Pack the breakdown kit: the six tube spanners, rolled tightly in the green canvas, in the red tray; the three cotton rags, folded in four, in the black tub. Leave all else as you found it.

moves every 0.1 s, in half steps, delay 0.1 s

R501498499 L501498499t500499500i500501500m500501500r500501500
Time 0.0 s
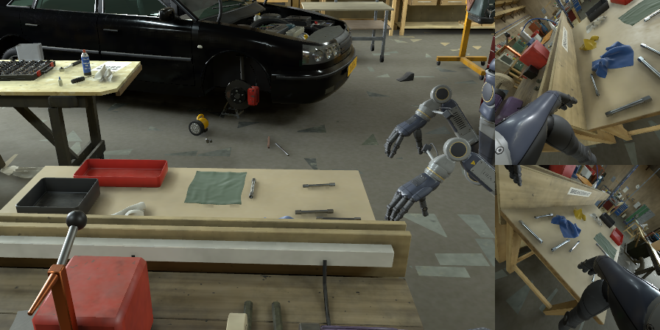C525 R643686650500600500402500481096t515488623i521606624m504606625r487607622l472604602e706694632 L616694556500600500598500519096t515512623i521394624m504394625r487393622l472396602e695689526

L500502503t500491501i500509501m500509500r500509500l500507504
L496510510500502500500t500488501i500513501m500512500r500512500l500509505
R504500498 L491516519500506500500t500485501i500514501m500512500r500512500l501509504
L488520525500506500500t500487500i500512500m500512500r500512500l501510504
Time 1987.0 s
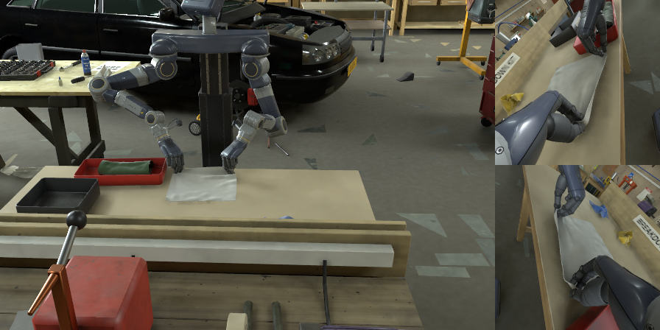C525 R423734722500600500566500425001t515539626i524558626m507552627r490540566l479539559e337660774 L481732713500600500582500557000t515459624i524451625m506453625r490457556l478458551e534712789

Rt503528486i497485494m498484491l501500497
Rt503528487r500500497
Ri498489495r500500497l501501498
Rl501501498
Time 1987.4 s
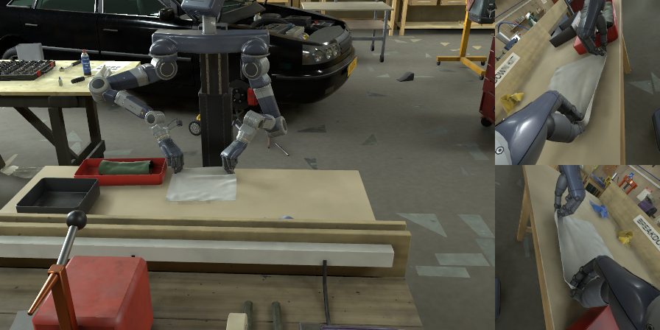C525 R423734722500600500566500425000t515540625i524553625m506551626r490540562l479539556e337660774 L481732713500600500582500557000t515460624i524451625m506453625r490457556l478458551e534712789

Rr500500497l500500498
Rl500500498
R499498499501502501500r500501497l500500498 L503496503500498500500
R501490496501506501500l500501498 L504490504500494500500
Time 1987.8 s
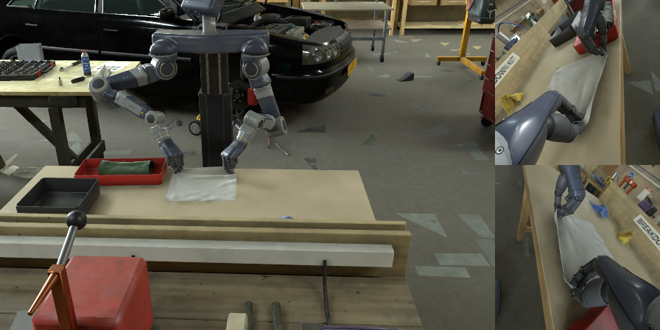C525 R423734722500600500566500425000t515540625i523554625m506551626r490541559l479540553e338659774 L481732713500600500582500557000t515460624i524451625m506453625r490457556l478458551e534712789

R502480491500510500500r500501498l500501498 L506482508500490500500
R505472488500512500500 L506478511500488500500
R505468486500514500500r499501499l500501499 L505476507500488500500
R505470486500514500500r499501499 L504476501500486500500
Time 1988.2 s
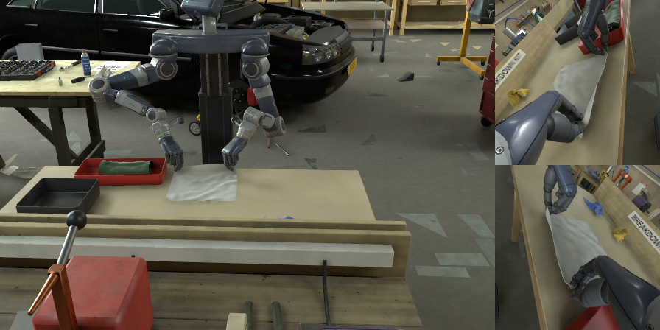C525 R423729719500600500559500419000t515540625i523553625m506552626r490542557l478541551e338660773 L482727714500600500577500564000t515460624i524451625m506453625r490457556l478458551e532712790

R505472483500512500500 L501476496500486500500
R503472479499512501500r500501499 L501476490500486500500
R502472477499512501500 L501474487500484500500
R502474477500512500500 L501474484500484500500
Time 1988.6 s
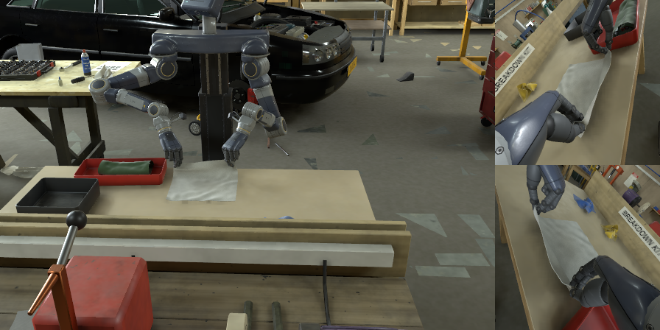C525 R424723714500600500551500414000t515540625i523553625m506552626r490543556l478542551e340660770 L482722712500600500569500573000t515459624i524451625m506453625r490457556l478458551e534711786

R500474476500512500500 L499476483499486499500
R500476476500512500500 L499476480499486499500
R500478476500512500500e506486479 L499478477500484500500
R500480473501510501500e510486474 L500480476500484500500
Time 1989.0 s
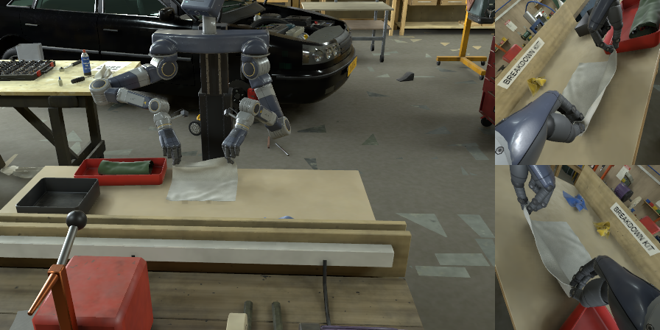C525 R424718709500600501543501410000t515540625i523553625m506552626r490543556l478542551e341659765 L482717707500600500560499580000t515459624i524451625m506453625r490457556l478458551e538708778

R502480472501510501500e513492474 L500482476501486499500
R500482470501512501500e514490473 L500484473503488500500
R500484470503510503500 L499486472503488500500
R500486467503510503500 L499486472503488497500
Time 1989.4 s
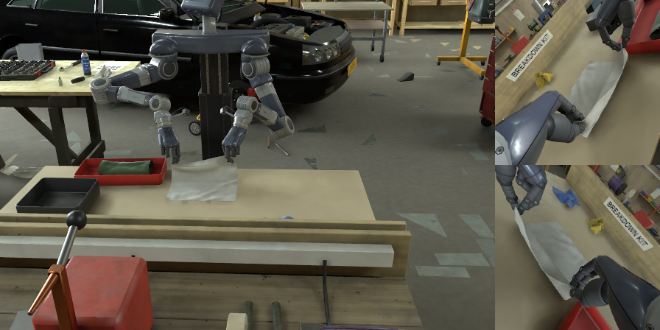C525 R424714702499600503536503407000t515540625i523553625m506552626r490543556l478542551e344656760 L482713701501600502552497586000t515459624i524451625m506453625r490457556l478458551e540705768

R502488469504510501500 L500486470503488497500
R502488469504510501500 L499488469504486498500
R500490467503512503500 L499492469504486498500
R500494467504512501500 L500494470503488497500
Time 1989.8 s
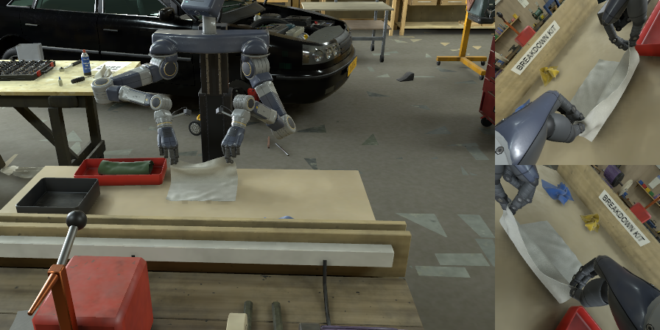C525 R424712694498600506528507404000t515540625i523553625m506552626r490543556l478542551e348655754 L481711694503600506543493590000t516459624i524451625m506453625r490457556l478458551e540700759

R500500467504508501500 L500498470503490497500
R500504467504506501500e519494477 L499502469504492498500
R500506467504506501500e518492478 L500506467504494498500
R500510467504506501500 L499510469504494498500
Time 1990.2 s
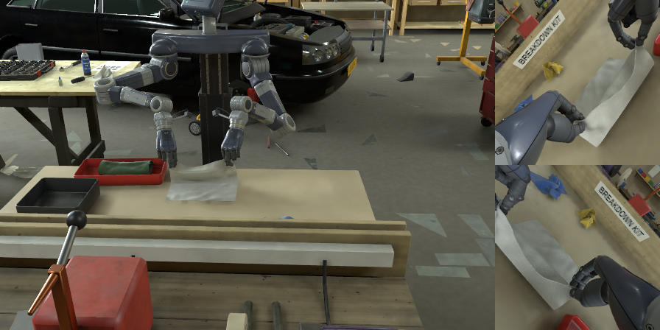C525 R424713687497599511522511403000t515540625i523553625m507552626r490543556l478542551e352653749 L481712687504599510537490592000t516459624i524451625m506453625r490457556l478458551e539696753

R500510467504506501500 L499512469506494497500
R500512470507506501500 L500512470506492497500
R500514470507504501500 L499514472504492498500e495482476
R500516470504504501500 L499514472504494498500
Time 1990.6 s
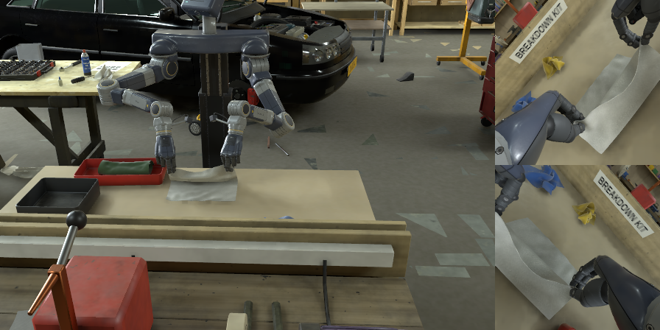C525 R424716680497599516518516403000t515540625i523553625m507552627r490543556l478542551e357654744 L481715680505599514532485594000t516459624i524450626m506453625r490457556l478458551e537693748

R499516472504504501500 L500516473504496498500
R499518475 L500520473503496500500
R500522476501502501500 L500522476
R500524476501502501500 L501522479501498499500
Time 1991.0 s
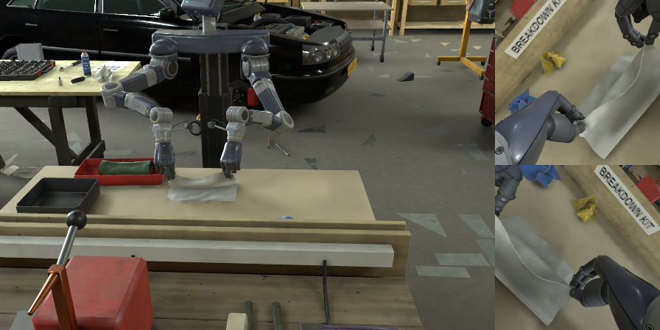C525 R423720673497598519516519403000t515540625i523553625m507552627r490543556l478542551e361656741 L481719674505598517529482594000t516459624i524450626m506453625r490457556l478458551e535691745

R501524479 L501522479501498499500
R501524479500502500500 L499524477
R499522480501502501500e521502486 L499524480501498501500
R501520482 L501522482503496500500
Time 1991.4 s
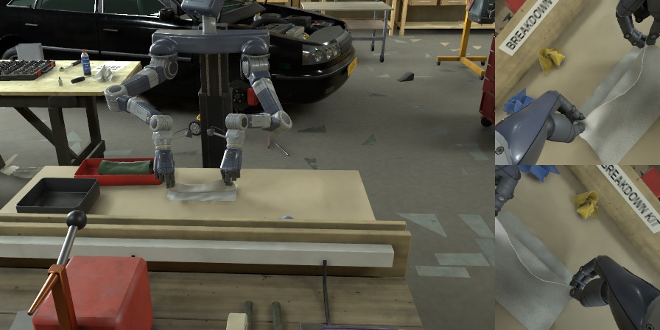C525 R424726668496598520515521403000t516540625i523553625m507552627r490543556l478542551e365658739 L481725669505598519527480594000t516459624i524450626m506453625r490457556l478458551e533690743

R499516486 L501516484
R501512490500500500500 L501510490
L500504497
R500500500
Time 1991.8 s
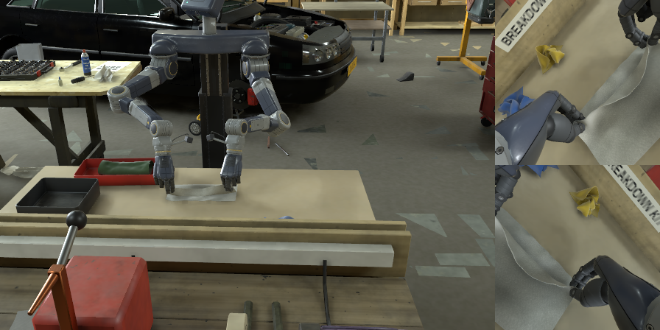C525 R424729666496598521515521403000t516540625i523553625m507552627r490543556l478542551e368659738 L481728666506598520526479594000t516459624i524450626m506453625r490457556l478458551e532690741

L500500503
hold
hold
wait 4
R500498506 L500498503
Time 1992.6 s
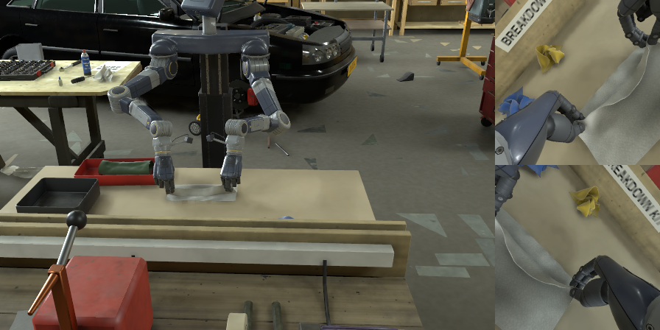C525 R423729665496598521515521403000t516540625i523553625m507552627r490543556l478542551e368659738 L481728666506598520526479594000t516459624i524450626m506453625r490457556l478458551e531690741

R500498508 L500498508 B503500500
R501500514 L502498515 B506501500
R502500518501500499500 L502500518 B509501499
R501500523 L502502524 B511501499
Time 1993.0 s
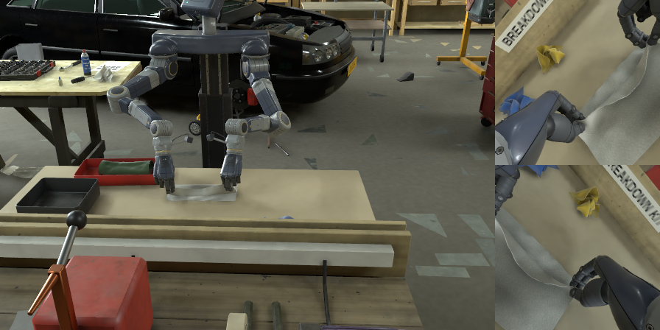C525 R424729666496598521515521403000t516540625i523553625m507552627r490543556l478542551e366660736 L481728666505598520526480594000t516459624i524450626m506453625r490457556l478458551e532691741

R501498525 L501500528 B513501499
R503498530 L501498528 B514501499
R503498530 L503498530501498499500 B514501498
R502500527 L501498528 B513501499
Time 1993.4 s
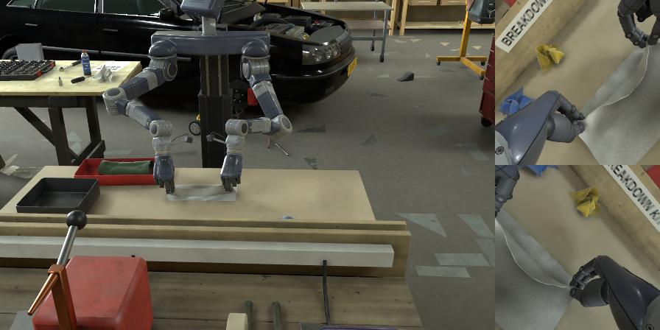C525 R424729666497598521515521403000t516540625i523553625m507552627r490543556l478542551e363660733 L481728666506598520526479594000t516459624i524450626m506453625r490457556l478458551e533694738

R501500523 L502498524 B511501499
R502498518 L502498518e509502508 B508501499
R501498514 L501498514 B505501499
hold
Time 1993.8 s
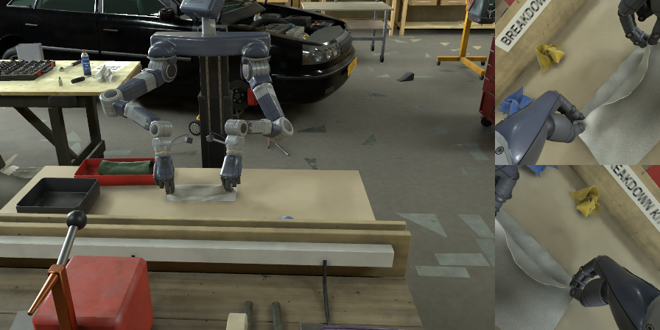C525 R424729666497598521514521403000t516540625i523553625m507552627r490543556l478542551e361660731 L481728666506598520526479594000t516459624i524450626m506453625r490457556l478458551e535695736

R500498503
hold
hold
L500500500
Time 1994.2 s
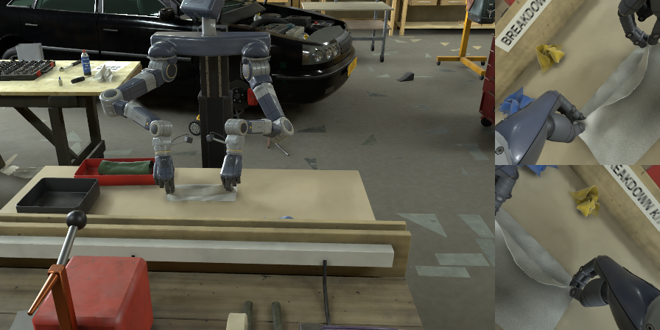C525 R424729666497598521514521403000t516540625i523553625m507552627r490543556l478542551e361661731 L481728666506598520526479594000t516459624i524450626m506453625r490457556l478458551e535695736

hold
hold
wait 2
R500496503e501504499 L500498503e500504494
Re500510497 Le501510490
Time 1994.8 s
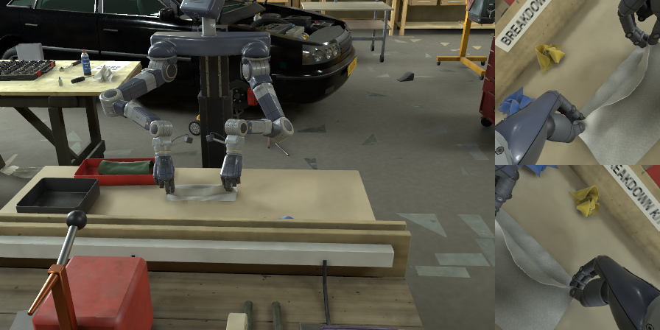C525 R424729666497598521514521403000t516540625i523553625m507552627r490543556l478542551e361661731 L481728666506598520526479594000t516459624i524450626m506453625r490457556l478458551e535696736

Re498514496 L501496501e501516487
Re498516496 Le501518484
Re498518496 Le499520483
Re498518496 Le499520483
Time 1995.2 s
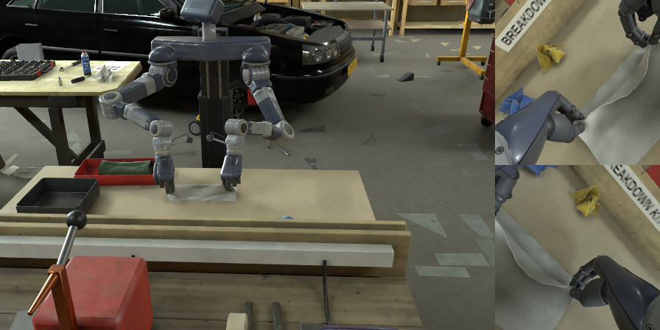C525 R424728666497598521514521403000t516540625i523553625m507552627r490543556l478542551e360664731 L481728666506598520526479594000t516459624i524450626m506453625r490457556l478458551e535700734

Re498518496 L499498501e499518483
R501500501e500518497 L499500501e499516486
Re501514496 L500500503e500514489
Le500510492
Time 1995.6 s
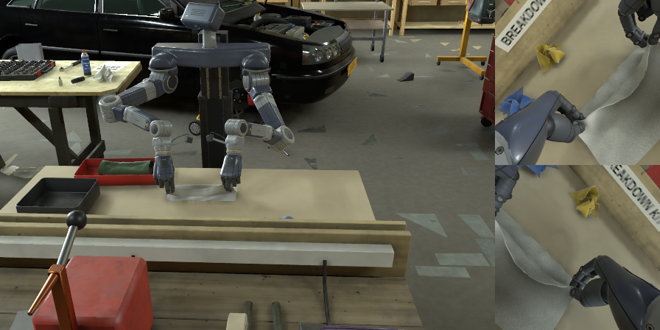C525 R424729666497598521514521403000t516540625i523553625m507552627r490543556l478542551e360668730 L481728666506598520526479594000t516459624i524450626m506453625r490457556l478458551e535704731

hold
hold
hold
hold
R499498501506500500500 L501498501506500500500
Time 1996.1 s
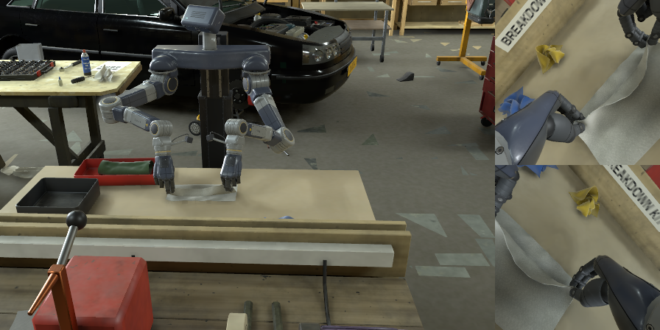C525 R424728666497598521514521403000t516540625i523553625m507552627r490543556l478542551e360668730 L481728666506598520526479594000t516459624i524450626m506453625r490457556l478458551e535705730

R499496501513500498500 L500496500511498500500
R500492500517502496500 L500494500517498502500
R499490499518502498500 L501492499520498502500
R497490500520502496500 L501490499520498502500
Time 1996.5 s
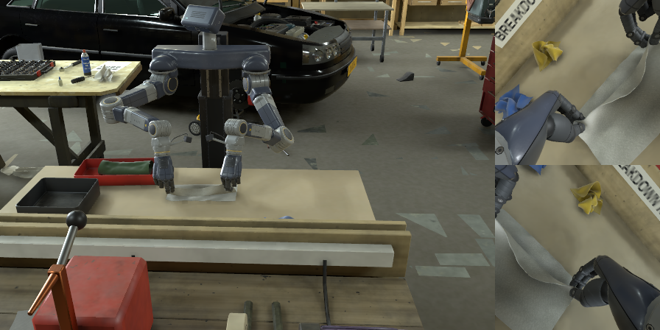C525 R423727666499595531514531406000t516540625i523553625m507552627r490543556l478542551e362667728 L481727666505595530525470592000t516459624i524450626m506453626r490457556l478458551e533701727

R499490501521502495500 L501490501520498502500
R500490503521502495500 L501492501521498501500
R500490500520502496500 L501492499521498501500
R499492501521502498500 L500492500521498501500
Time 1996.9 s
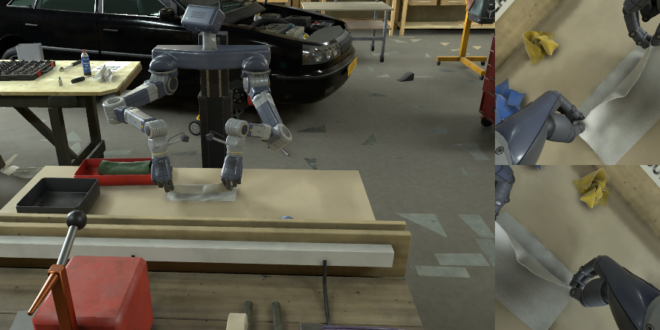C525 R423725666502589545514545412000t516540625i523553625m507552627r490543556l478542551e367667725 L481725666504589545524456586000t516459624i524450626m506452626r490457556l478458551e530696722

R499492501521502498500 L501494501521498501500
R499492501520500496500 L501492501520498502500
R499492501517500496500 L500494500517500502500
R499494501513502498500 L501494501513500501500
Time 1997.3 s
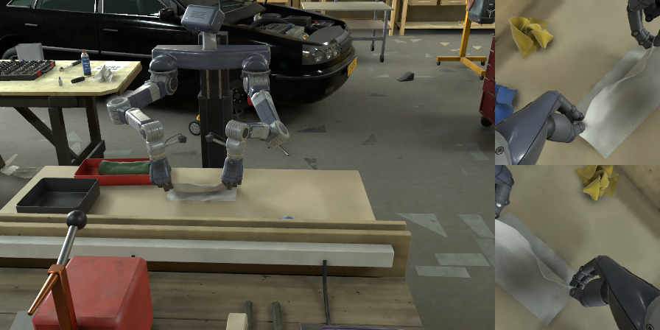C525 R423724666505581558515557419000t516540625i523553625m507552627r490543556l478542551e372667722 L481723666502581559524443578000t516459624i524450626m506452626r490457556l478458551e527692718

R499496501508502500500 L501496501508498500500
R500496503
L500498503501500501500
R500498503500500500500
